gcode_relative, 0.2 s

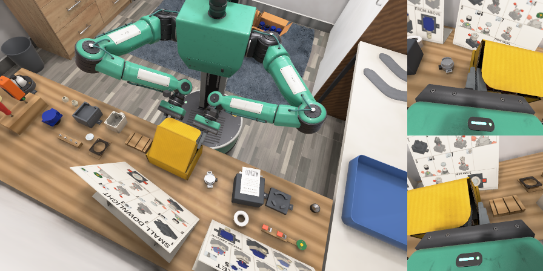R 542 -103 116, 89 -17 -42, -19 -98 -1, 16. L 569 62 113, 90 -15 -41, -16 -99 2, 2. Base. Camera 965 154 964, -47 -8 -88, -26 97 5

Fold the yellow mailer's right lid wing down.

T1 G91 G1 X-27.1 Y-3.9 Z13.5
T2 G91 G1 X0.0 Y0.0 Z0.0 A0.0 B0.0 C0.0 S0.0
